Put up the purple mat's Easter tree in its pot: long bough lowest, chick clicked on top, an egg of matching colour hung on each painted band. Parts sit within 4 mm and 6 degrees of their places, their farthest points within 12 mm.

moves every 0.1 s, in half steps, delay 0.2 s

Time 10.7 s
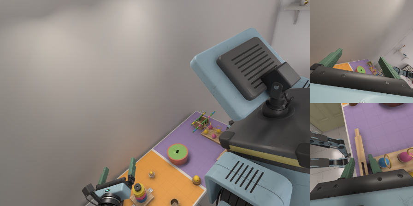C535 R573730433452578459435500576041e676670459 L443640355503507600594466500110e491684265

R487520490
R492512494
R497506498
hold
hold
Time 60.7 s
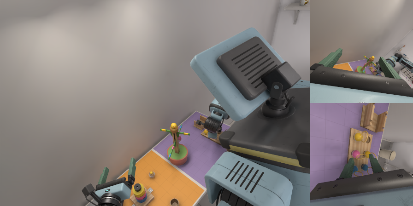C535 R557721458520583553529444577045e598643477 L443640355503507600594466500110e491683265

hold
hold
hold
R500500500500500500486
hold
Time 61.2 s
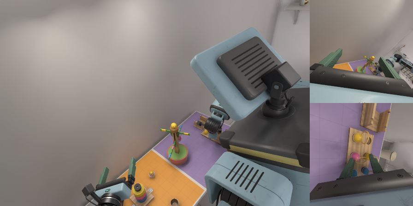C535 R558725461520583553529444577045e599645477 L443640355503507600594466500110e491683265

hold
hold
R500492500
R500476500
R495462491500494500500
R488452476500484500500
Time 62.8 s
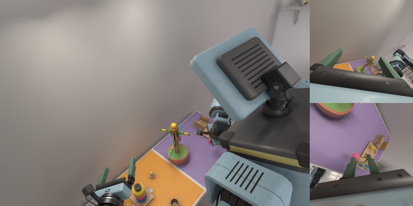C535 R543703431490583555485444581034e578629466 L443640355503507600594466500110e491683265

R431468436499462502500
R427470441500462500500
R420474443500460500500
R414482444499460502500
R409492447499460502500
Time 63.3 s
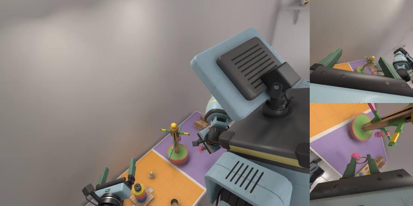C535 R526694413471583548457444570034e567624455 L443640355503507600594466500110e491684265

R407500451499462502500
R403510455499462502500
R402518460500460503500
R406524468500464503500
R414524477499468502500
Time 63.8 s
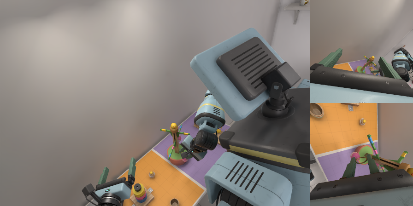C535 R501693398455583534435444551034e559624445 L443640355503507600594466500110e491684265

R436520491499474502500
R464514507499482502500
R485508513499490502500
hold
hold
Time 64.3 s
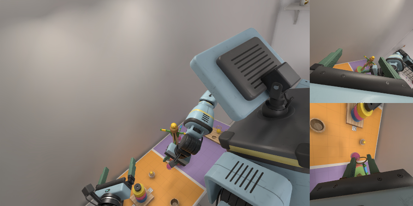C535 R482698394447582521424443531034e556629441 L443640355503507600594466500110e491684265

hold
hold
R505500516497500500500
R511500531496500499500
R519500545
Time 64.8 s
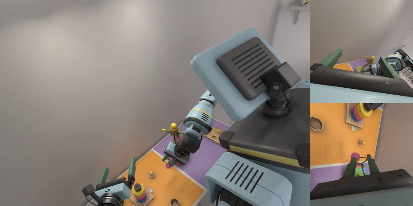C535 R482698395446582520424443530034e557629441 L443640355503507600594466500110e491684265

R522502553
R521502554
R519502550
R516502545
R513504538
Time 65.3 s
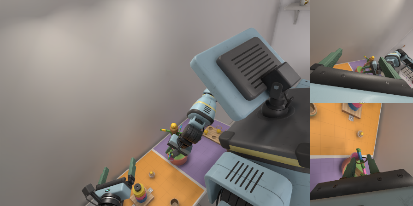C535 R487698408446582519424443531034e563629452 L443640355503507600594466500110e491684265

R511508529
R508512516
R504512508
R501510506500500500511
R500506503
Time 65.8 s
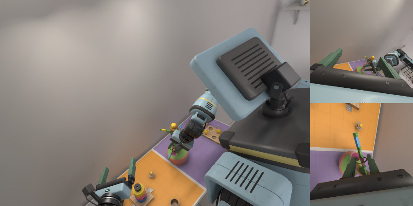C535 R490700415447582519424443531034e569629458 L443640355503507600594466500110e491684265

hold
hold
hold
hold
hold
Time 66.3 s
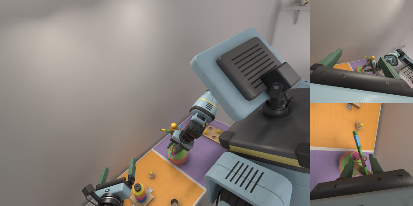C535 R490701416447582519424443531045e569630458 L443640355503507600594466500110e491684265

hold
hold
hold
hold
R510486497
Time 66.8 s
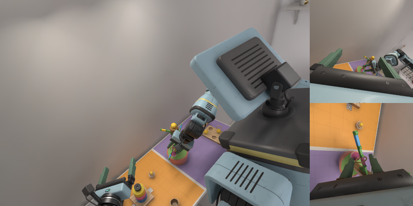C535 R490701416447582519424444531045e569630458 L443640355503507600594466500110e491684265

R522472494500502500500
R543468490501512498500
R565474487500522497500e506474502
R585494485500530497500
R598514488500534497500
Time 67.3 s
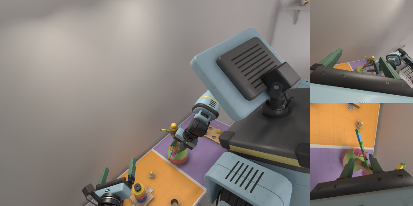C535 R497696414448583522425444536045e571627459 L443640355503507600594466500110e491684265

R605526495498534496500
R602526508496530495500
R586518539494526495500e540508536
R565506570491524495500e566496551
R535494593490522497500e583488556
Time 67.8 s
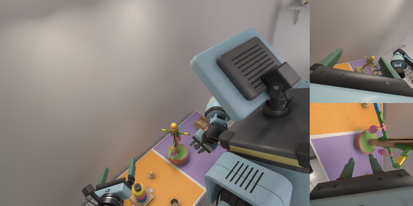C535 R524700416459585533438448559045e576628464 L443640354503507600594466500110e491684265

R516486601490518497500
R522490598487514497500
R541496590486512499500
R565506576483510499500
R581514562483506499500e630506532
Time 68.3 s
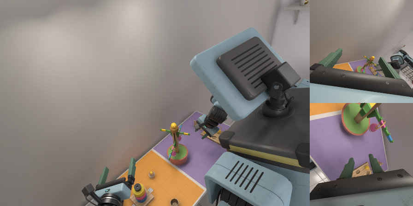C535 R533698441466590529448457573045e602626479 L443640355503507600594466500110e491684265

R590520550482502501500e637508520
R592522538479500501500
R597524532478498503500
R598528528476496502500
R597530525475494503500
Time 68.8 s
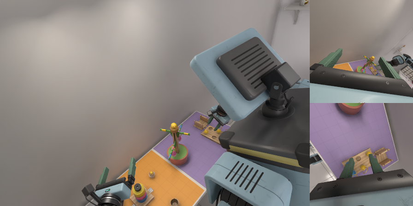C535 R554703453466593515449469580045e632628484 L443640355503507600594466500110e491684265

R591532523474492505500
R578534517476490504500
R560534514480490502500
R537532508486492502500
R515526504490496503500
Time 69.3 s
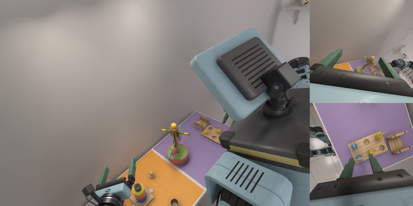C535 R579712459463592489444487582045e672636472 L443640355503507600594466500110e491684265

R504516501494498501500
hold
hold
hold
R495514496
R488528493
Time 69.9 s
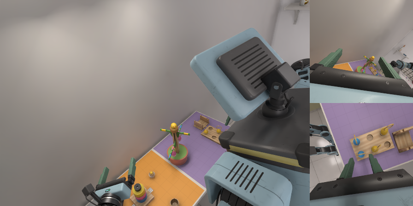C535 R581716460462591484442490581045e673637471 L443640355503507600594466500110e491684265

R485536493
R486534495
R489526494
R492516497500500500500
hold
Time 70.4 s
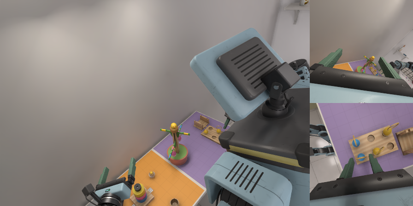C535 R578722458462591484442490581045e668638474 L443640355503507600594466500110e491684265

R500502500
R500500500500500500487
hold
hold
hold
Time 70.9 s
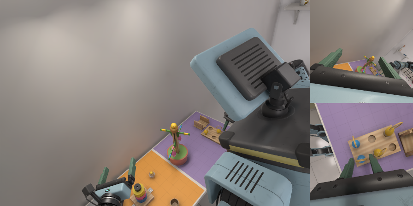C535 R577725458462591484442490581042e666639475 L443640355503507600594466500110e491684265

R500498500
R500486500500500500497
R499472502
R486458505500502503500
R471448511501502506500
R445444518501500508500
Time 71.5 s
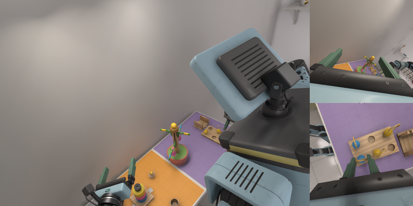C535 R577720458462591484442490581033e667638474 L443640355503507600594466500110e491684265

R426448524500496510500
R415452528501490508500
R411456527501484506500e422478528
R409458523500480503500e414476527
R410462521502478501500e410480521
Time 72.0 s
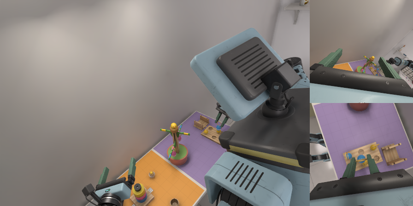C535 R562708463456589484441486579033e659635478 L443640355503507600594466500110e491684265

R409466516501474498500
R407468512502472497500
R405472505502470497500
R406480501501470496500
R407494499501470496500
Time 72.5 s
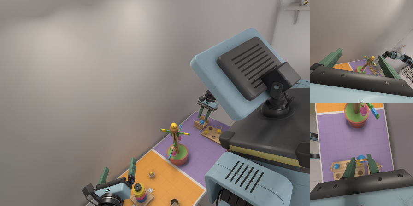C535 R535697468462589474423485562033e628630484 L443640355503507600594466500110e491683265

R410508496501472496500
R425518490501476496500
R442520483501482496500
R463514479502488497500
R482506478501492498500
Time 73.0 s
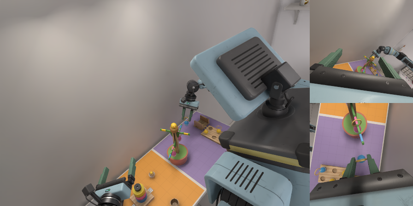C535 R514697467474590466410489542033e604634480 L443640355503507600594466500110e491683265

R494502488
hold
R499500502502500501500
hold
R500500497
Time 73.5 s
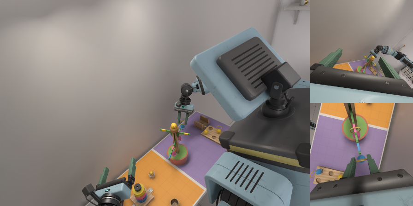C535 R509699463477591465407490535033e597635477 L443640355503507600594466500110e491683265

R495500486500502500500e494490498
R491500475501502498500
R487500467501502498500
R489504466
R491508475
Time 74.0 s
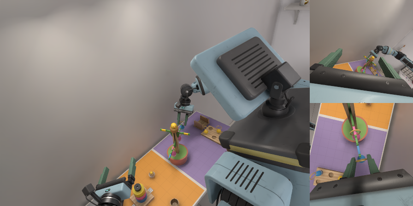C535 R507699460477591466407490536033e596634477 L443640355503507600594466500110e491683265

R495514486
R498514493
R498510496500500500511
R500506497
hold
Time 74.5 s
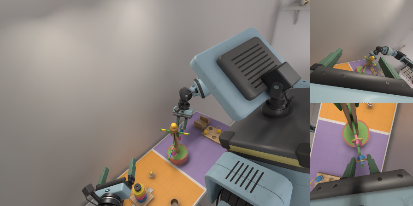C535 R506702454477592467407490536033e593634476 L443640355503507600594466500110e491684265

R500500500
hold
hold
hold
hold
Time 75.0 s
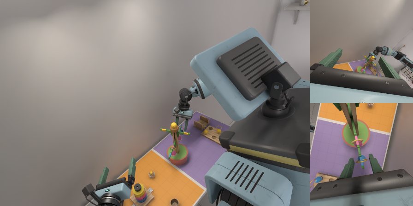C535 R505702454477592467407490536044e593635476 L443640355503507600594466500110e491683265

hold
hold
R504484505
R510464513502500501500
R524444528510506503500
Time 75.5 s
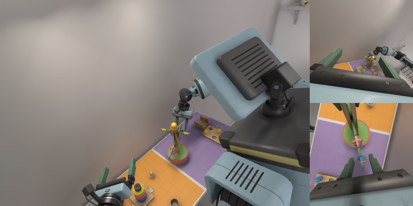C535 R505702454477592467407490536044e593635476 L443640355503507600594466500110e491683265

R539436541522512504500
R556432548530514503500
R571438552532516502500
R581456552533520500500e581440510
R584486548532520497500e572454505
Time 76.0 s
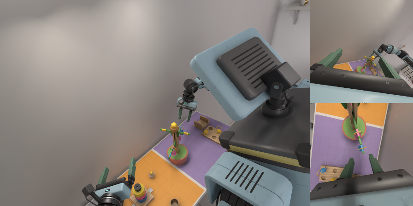C535 R514688462473595482410482541044e604623479 L443640355503507600594466500110e491684265

R560536527531522496500
R534584506529522495500
R515604491529524492500
R515602484529526489500
R534588476527526488500e437524489
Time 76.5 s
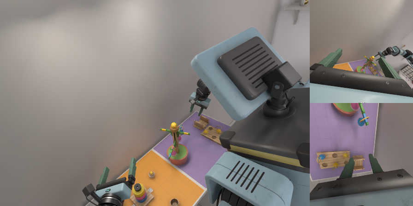C535 R531691471474595515419470550044e616615481 L444640355503507600594466500110e491684265

R554568473526526490500
R564542479522524492500
R564526489517520491500
R542520502512514491500
R519522508506510495500
